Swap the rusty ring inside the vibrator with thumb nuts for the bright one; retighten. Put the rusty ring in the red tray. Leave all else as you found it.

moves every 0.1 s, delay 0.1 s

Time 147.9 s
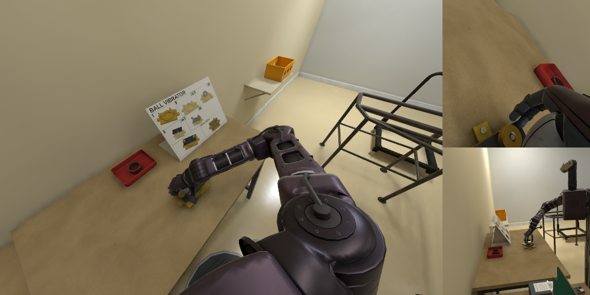C549 R461644313500600500402500518044t513511604i520567606m506568605r492533555l482533550e546581326 E466549

R526500512
R524500510
R518501503
R514500495i499490499
R508500488
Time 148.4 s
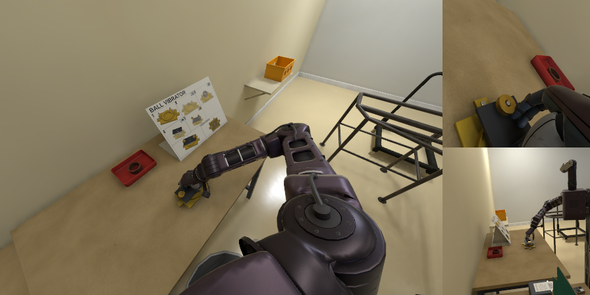C549 R471644317500600500402500518044t513511604i520568605m506568605r492533555l482533550e556578324 E466549

R502500481e502503498
R496500477i501500500e496506499
R491500475e490509500
R486501476i502504501
R482502481i501504501m502507501
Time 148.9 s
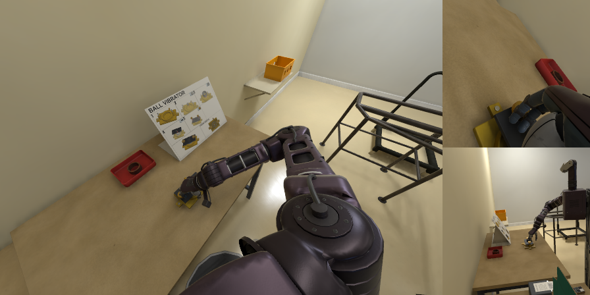C549 R470644308500600501402499519038t513511604i520565605m503558603r492533555l482533550e553581323 E466549

R481503490m502513503
R484503502m502515503
R487502512m502514503
R489500520m501508501
R495500522m500503500
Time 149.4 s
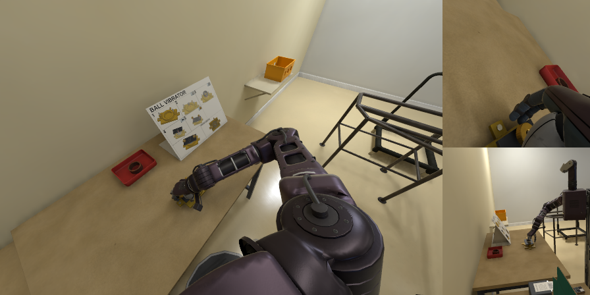C549 R464644310500600500402500518047t513511604i520567606m507574606r492533555l482533550e549582325 E466549

R508499521m499496500
R519500517m499494499
R521500511m499494499
R518500503i498492500
R514500495i499490500
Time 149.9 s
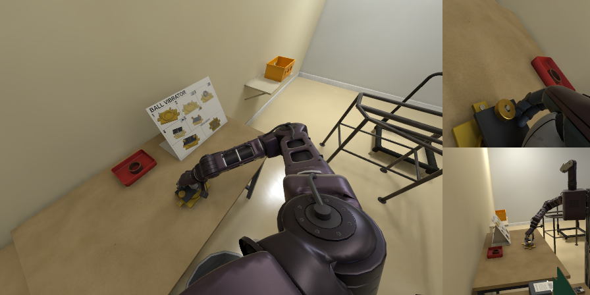C549 R470644318500600500402500518046t512511604i520571606m506568605r492533555l482533550e555577324 E466549

R508500488i500493499
R502500482
R496500476
R491500473i501502500
R486501474i501505501
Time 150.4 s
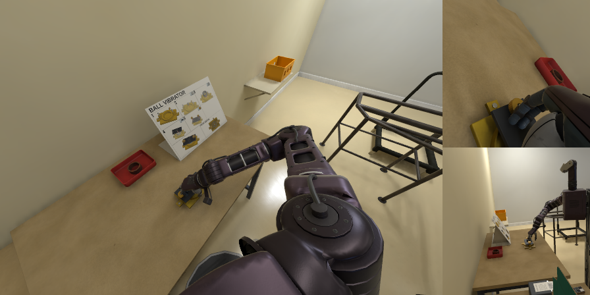C549 R471644311500600501402500519039t512511604i520563604m503563604r492533555l482533550e555580323 E466549

R483502478e482508502
R482503488i500503501m503512504
R484503501m502512503
R487501511i500501500
R486500521m500500499
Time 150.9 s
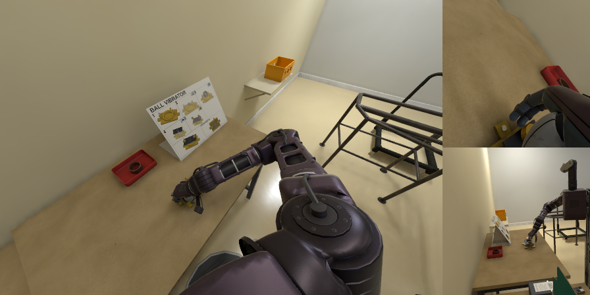C549 R465645308501600500402500518045t513511604i520568606m506571606r492533555l482533550e549583324 E466549

R486498521t500503500i500499500m499498499
R491498513t500509499i500496500m499494499r500500499l500500499
R497499503500491500500t500502500i500498500m499497500r500501500l500500501
R500500498500472500500t500505500i500497500m500497500l500500499
R500500498500460500500t500497501i500500499r500500501l500500501e481460516
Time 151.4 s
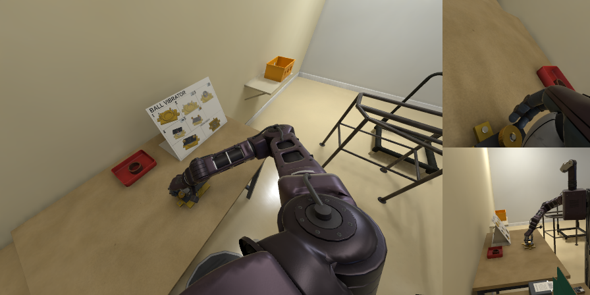C549 R461645313501600500400501502037t513516604i520565605m505566605r492534555l482533550e545578327 E466549

R499499500500461500500t500498500i500500499
R499499502500465500500t500497500i500501500
R499499501500466500500e485494503
R499499500500460500500e490517497
R500499497500454500500
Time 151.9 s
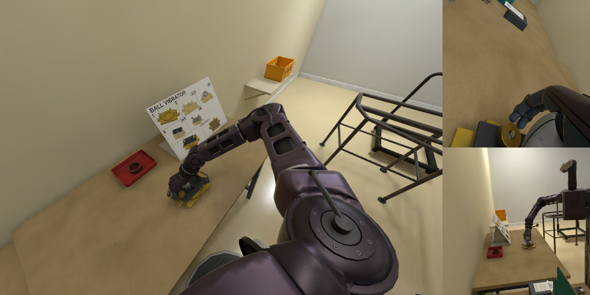C549 R461644314501600501419501441039t512514605i520565605m505566605r492534556l482533551e536568331 E466549

R500499497499450500500
R499499498499454500500
R499499498500472500500
hold
R501500499
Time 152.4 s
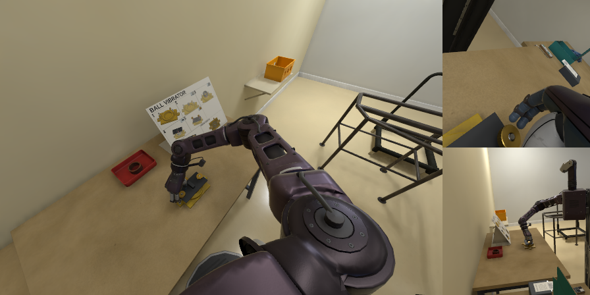C549 R461644313500600500465500406039t512514605i520565605m505566605r492534556l482533551e527574330 E466549

Rt500505500i500495500m500495500
hold
Rt500505500i500495500
Rt500504500i500495500m500495500
Rt500504500i500495500
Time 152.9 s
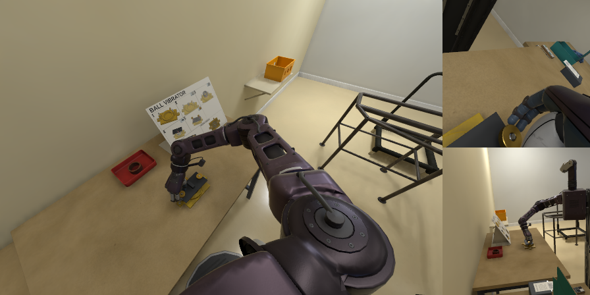C549 R461644313500600500465500406028t513519605i520559605m505560605r492534556l482533551e526574330 E466549

Rt500504500i500495500m500495500
Rt500505500i500497500m500498500
Rt500502500i500498500
Rt501509498i499495499m500496499r500500498l500500498
Rt501515495i499492497m499493497l501500498
Rt501518494i499491497m499492497r500500497
Rt501518494i499489497m500490496l501500498
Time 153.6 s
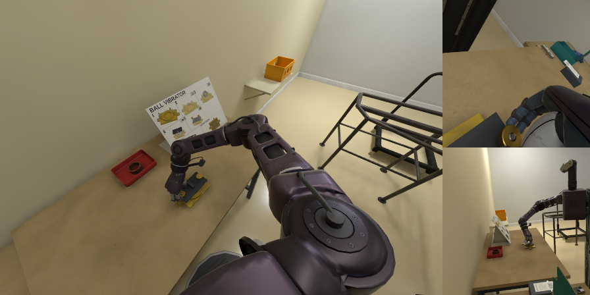C549 R461644313500600500465500406021t513523604i521556605m505557605r492534553l483533548e526574330 E466549

Rr500500498
Rr500500498l500500498
Rr500500498l500500498
hold
R500499499500507500500i498490497m499491497r500500498l500500498
R500499499500518500500e514496502
R500500499500526500500
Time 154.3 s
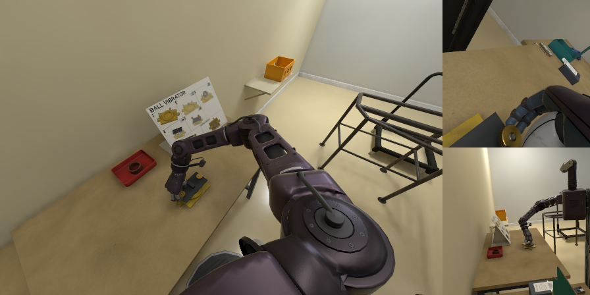C549 R461644313500600500460500409020t513523604i521556605m505557605r492533550l482533545e527574330 E466549

R499499499500528500500r500501498l500501499
R499499499500528500500
R499499500500528500500t507517495m500490497l500501499e515490502
R499499500500523500500
R499499500501517501500t509517495r500501499l500501499
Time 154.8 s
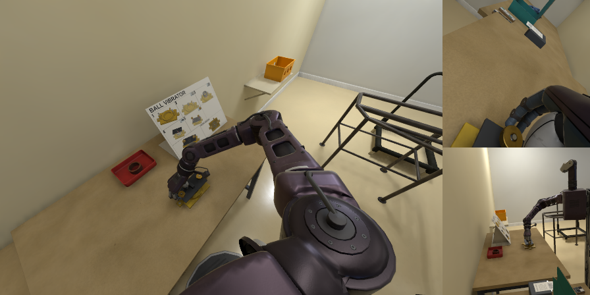C549 R461644313501600500420500439020t508524604i521555605m506557605r492534548l482534544e536570331 E466549

R499500499500497500500
Rt510518495i497491497m499490496
hold
Rt509518494r499501499
hold
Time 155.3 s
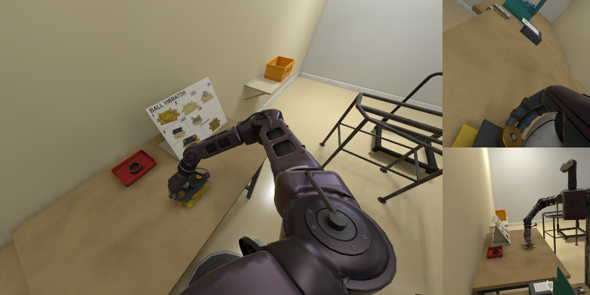C549 R461644313501600500422500437020t510523604i521555605m505556605r492535547l482535543e536570331 E466549

Rt507514496i498493498m500493497r500501500
Rt502505499i499498499m500498499r501500500
Rt499499500i500501500m500501500
Rt500497500i500503500m500503500r500499500
Rt500495500i500505500m500505500
Rt502494500i500507500m500506500r499500503l500499503
Rt502496500i500505500m500503500r500499503
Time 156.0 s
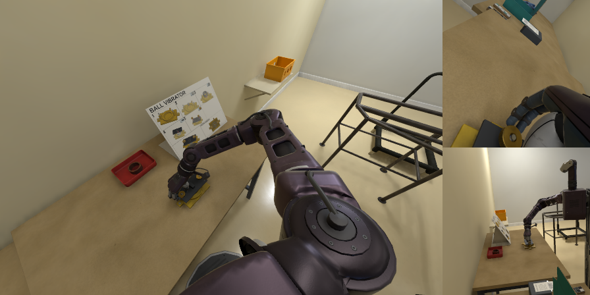C549 R461644313501600500422500437029t510519604i521559605m505560605r492535547l482535543e536570331 E466549

Rt502498500i499502500r500499506l501498505
R500498499t501497500i499503500m500503500l500500503
R500488499t501497500
R501476499t501495500i500506500m500505500r500500502l500500501
R508464501t501488500i500512500m500512500r500500502l501499502
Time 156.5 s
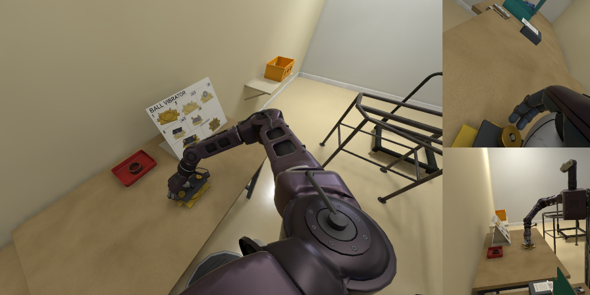C549 R461642313501600500422500437039t512514604i520565605m505565605r492534553l482534548e537568331 E466549

R517459504
R529461507t500492500
R536468509500500500500e542481494
R538473509e540482492
R534477508500500500500
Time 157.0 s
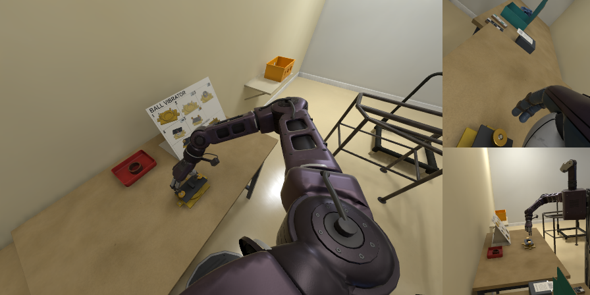C549 R471626316500600500422500438061t513503604i520576605m505577605r492534555l482533550e550560330 E466549

R527482506
R520486505
R511492503
hold
hold
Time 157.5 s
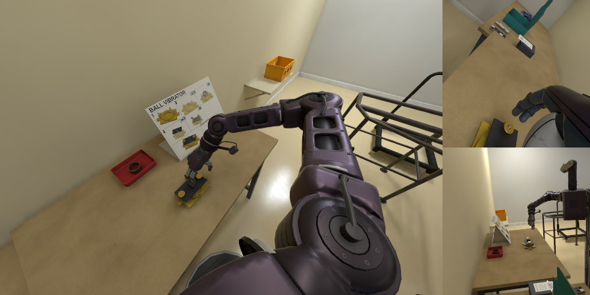C549 R484616320500600500422500438062t513502604i520576605m505577605r492534555l482533550e563555326 E466549

hold
hold
hold
hold
hold
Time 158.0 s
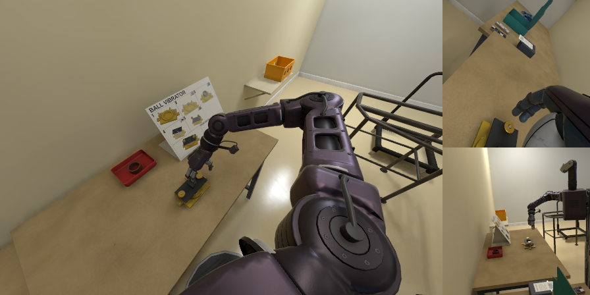C549 R484616320500600500422500438062t513502604i520576605m505577605r492534555l482533550e563555326 E466549

hold
hold
hold
hold
hold
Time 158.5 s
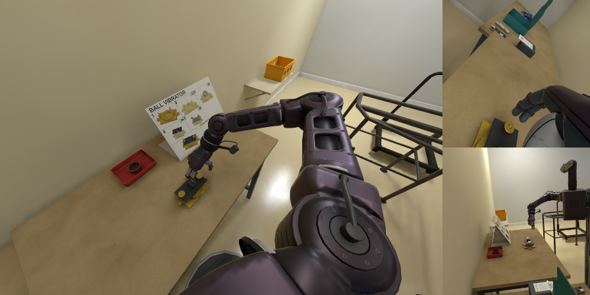C549 R484616320500600500422500438062t513502604i520576605m505577605r492534555l482533550e563555326 E466549

done
